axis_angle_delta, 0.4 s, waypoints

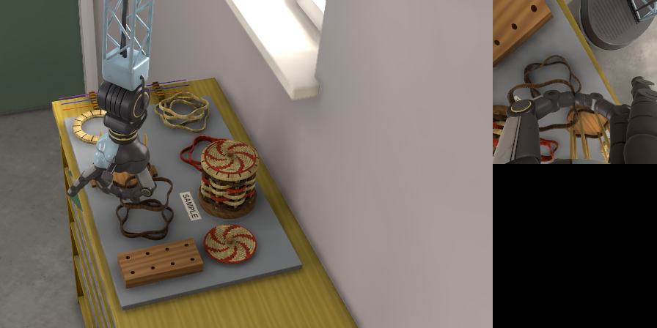R 529 18 85, -4 4 -100, -73 68 5, 0, tips 0 -13 157, 30 107 171, 0 8 159, -30 103 173. Base. Camera 119 -1235 1315, 38 66 -65, 89 -45 7

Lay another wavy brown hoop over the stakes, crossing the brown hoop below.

position: -0.2 1.9 7.9; rotation: 0.02 -0.07 1.00 7.3; gripper: 0.0; thumb: 0.0 1.1 -0.6; index: 0.0 -0.4 0.2; middle: 0.0 -1.8 -1.1; ring: 0.0 0.5 -0.4
base: 0.0 0.0 0.0
